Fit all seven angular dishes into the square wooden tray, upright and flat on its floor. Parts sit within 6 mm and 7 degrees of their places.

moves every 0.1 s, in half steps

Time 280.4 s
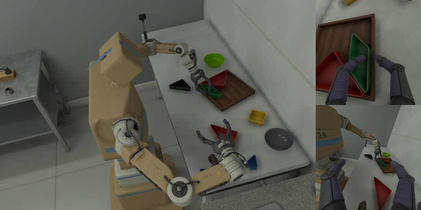C547 R531746444470511595594487531110t500436646i500563647e493732364 L541807566547579460419521445022t500523648i500485647e456749611

R459518510476476491500t500507500i500489500 L489424516498494501500t500493499
R455524506471472490500t500506500i500489500 L481414530498490504500t500493499
R453528500467468487500t500506500i500488500e527416537 L473410544496486505500t500496499
R456532493466468483500t500506500i500489500e521414539 L464414554494484506500
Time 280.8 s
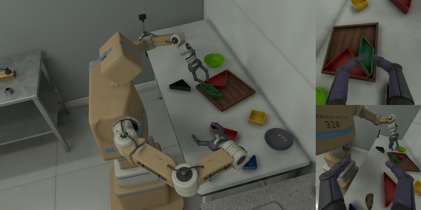C547 R523751444456529585586489549091t500444646i500551647e498718370 L538791571549579462423519440015t500516647i500485647e453741616

R462536488468468482500t500507500i500489500e521422548 L460420558492482507500
R468540482467466480500t500508500i500488500 L457420565492480507500e461442528
R476542479469468479500t500508500i500488500 L458428567492480507500e457440526
R484544477472468477500t500508500i500488500 L456430570491478508500e454446520
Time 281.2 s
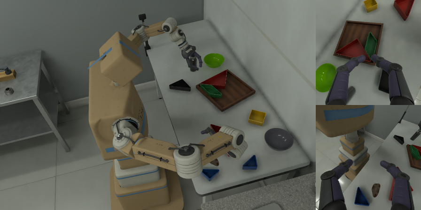C547 R516760441444554563570491570068t500453646i500538647e501703379 L530774584551579465431513428014t500515647i500485647e443729623

R491548473473466474500t500508500i500488500 L454436572490476506500e451452520
R501550474475468473500t500511500i500487500 L456446570491476505500e453464514
R506552475476468472500t500512500i500487500 L455458566491478505500
R514556477480468470500t500512500i500494500 L463478555491482505500
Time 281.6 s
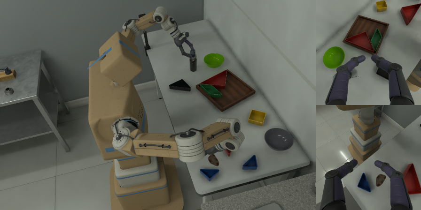C547 R516774434445576533547495588038t500467646i500521647e504697389 L519761602554579469447503415014t500515647i500485647e431722626

R523562480482466469500t500512500i500494500 L470492543493486504500
R529568483483468468500t500513500e518518531 L484498524
R534570487487470466500t500503499i500494498e519532521
R534572491489472469500t500510496i500482493e517532518
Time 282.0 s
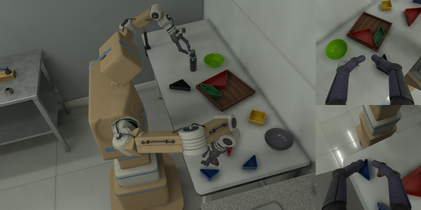C547 R523789430459590511523498597018t500481646i500515647e507700395 L516761609554579470452500412014t500515647i500485647e427722627

R530566496492478475500t500504499i500495498e516536516
R522554501495484480500t500512497i500488495e513536511
R514542501498490485500t500499502i500509503e509532504
R506524499e505520501
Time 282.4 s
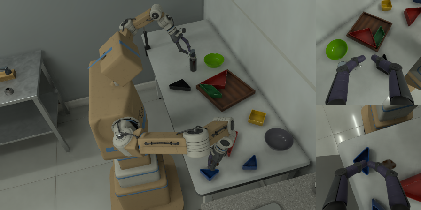C547 R528802429471596502510500600000t500489644i500505643e510707397 L516761609554579470452500412014t500515647i500485647e428722627

R501506497501498497500t500496502i500510504e503508501
hold
R497498499
hold
hold
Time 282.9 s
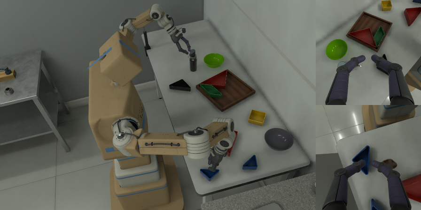C547 R529803429472596502509500600013t500485646i500514647e510708397 L516761609554579470452500412014t500515647i500485647e428722627

R496496498 L498496497
R495496496
hold
L498496497
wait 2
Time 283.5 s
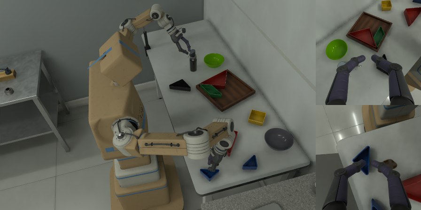C547 R529803429472596502509500600013t500485646i500514647e510708397 L516760608554579470452500412014t500515647i500485647e428721627

R497514499
R497528499
R499536498
R499536498
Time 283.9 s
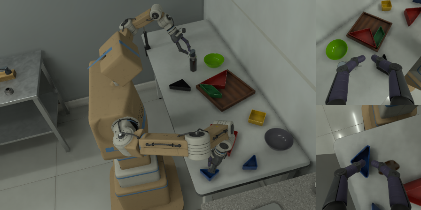C547 R529808429472596502509500600013t500485646i500514647e511712398 L516760608554579470452500412014t500515647i500485647e428721627

R499528498e507532503
R499520498
R498510497
hold
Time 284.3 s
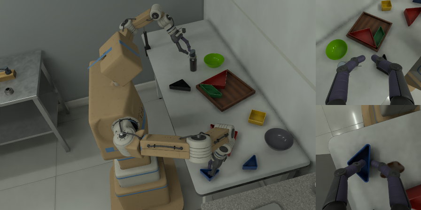C547 R529813429472596502509500600013t500485646i500514647e512716398 L516760608554579470452500412014t500515647i500485647e428722627

hold
Rt500505500i500495500
hold
Rt500505500i500495500
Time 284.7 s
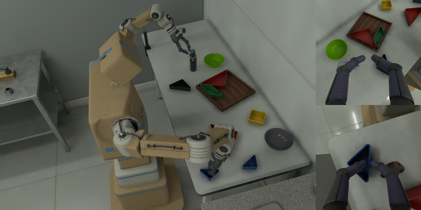C547 R529813429472596502509500600005t500489646i500511647e512716398 L516760608554579470452500412014t500515647i500485647e428722627

Rt500505500i500494500
Rt500505500i500494500
Rt500503500i500499499
Rt500509495i500485492
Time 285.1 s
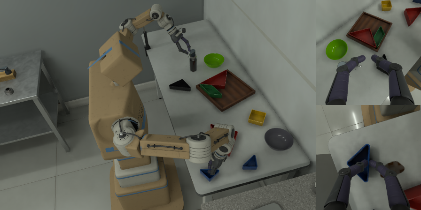C547 R529813429472596502509500600000t500492647i500509648e512716398 L516760608554579470452500412014t500515647i500485647e428722627

Rt500519489i500471482
R497494499t500525484i500462473
R497478499t500524485i500463474
R496458498
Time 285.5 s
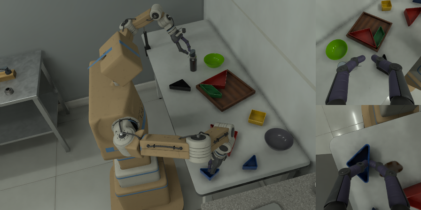C547 R529810429473596502509500600000t500494645i500507646e511715397 L516760608554579470452500412014t500515647i500485647e428722627

R498438497
R499426498
R497430499
R496440498
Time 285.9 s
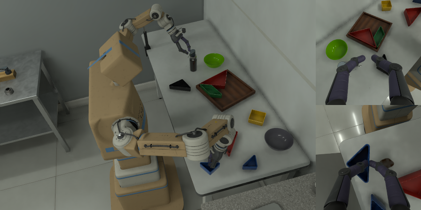C547 R529796429473596503509500600000t500494645i500507646e509707395 L516760608554579470452500412014t500515647i500485647e428722627

R498466497
hold
hold
hold
B500500501
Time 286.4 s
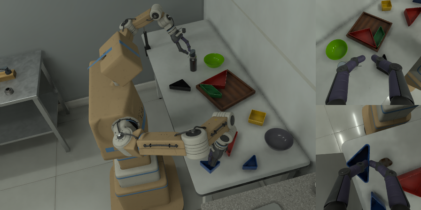C547 R529793429472596502509500600000t500494645i500507646e509705395 L516760608554579470452500412014t500515647i500485647e428722627

B502501507
B506503519
B510505533
B514508546
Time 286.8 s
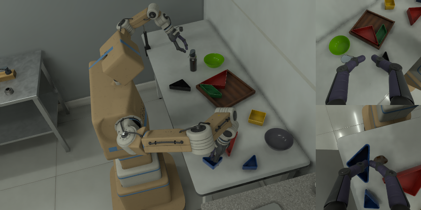C547 R534793437472596501503500600000t500494645i500507646e516705402 L511760615556579474457500410014t500515647i500485647e422722628

B517509555
B519511564
B520512570
B521512573
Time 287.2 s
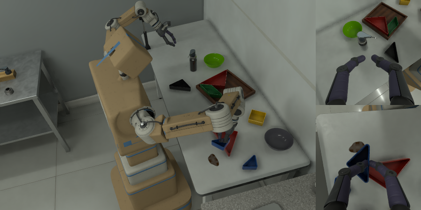C547 R547793465473596496485500599000t500494645i500507646e536705427 L492760635560579484475500403014t500515647i500485647e402722632

B522513575
B521512571
B519511565
B517510557
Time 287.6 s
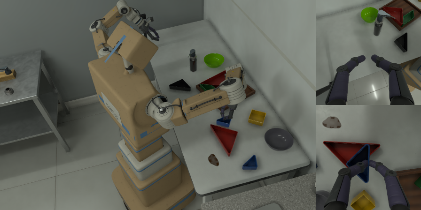C547 R556793500474596490463500593000t500494645i500507646e554705460 L465761654562579497496500400014t500515647i500485647e378722631

B514508546
B511506536
B507503522
hold
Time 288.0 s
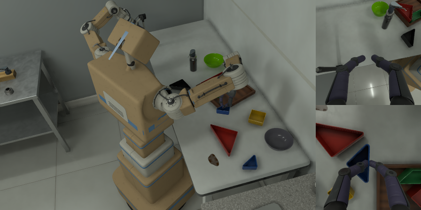C547 R558793518476596487453500588000t500494645i500507646e560705478 L450761661562579504507500400014t500515647i500485647e366722628

hold
hold
hold
R500498500500502500500
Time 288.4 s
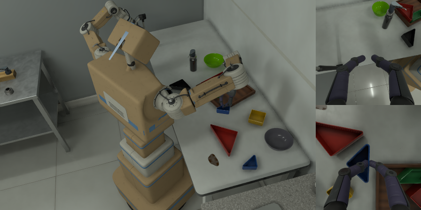C547 R558793518476596487453500588000t500494645i500507646e560705479 L450760661562579505508500400014t500515647i500485647e366722628

R499498505500510500500
R497498511500518500500e496496509
R497498518500528500500e496496509
R498498524502536499500
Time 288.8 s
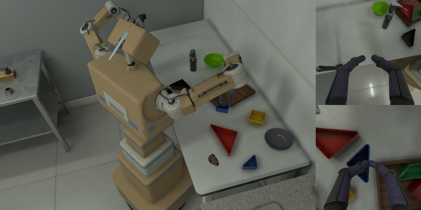C547 R558793521474596490466500594000t500494645i500507646e560704479 L450760661561579504507500400014t500515647i500485647e366722628

R501500532502544499500
R504500537503552501500
R505500539503552501500
R506500538500552500500
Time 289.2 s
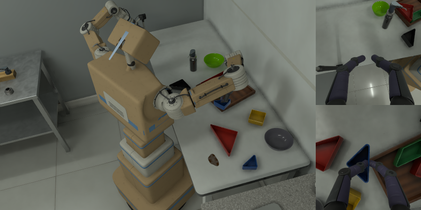C547 R559794530472596501502500600000t500494645i500507646e560708480 L450760661561579504507500400014t500515647i500485647e366722628

R511498538500552500500
R514498538502552499500
R515498537502552499500
R519498535502552499500
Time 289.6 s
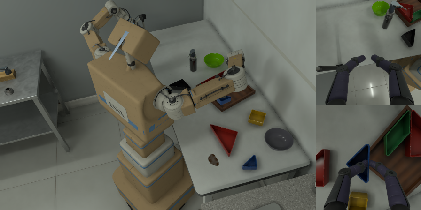C547 R561794538474596509535500594000t500494645i500507646e561711481 L450760661561579504507500400014t500515647i500485647e366722628

R523498535502552499500
R523498535502554499500
R524498532502552499500e498510513
R527498530502552499500e497504514
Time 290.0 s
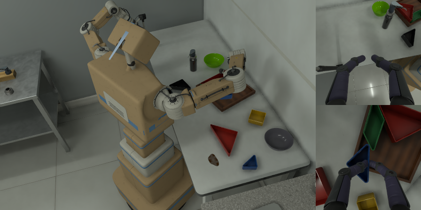C547 R567794547481596520573500569000t500494645i500507646e560714483 L450760661561579504507500400014t500515647i500485647e366721628

R530498527502552499500
R531496526502554499500
R532496523502552499500
R533496520502552499500
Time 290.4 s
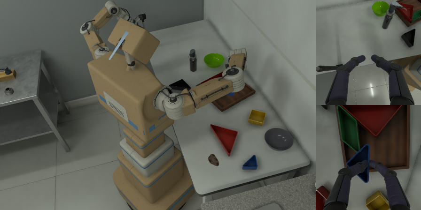C547 R574794554491596526594500535000t500494645i500507646e560716486 L450760661561579504508500400014t500515647i500485647e366722628

R533496516501552497500
R534496515501552497500
R535496512502554499500
R537496511502554499500
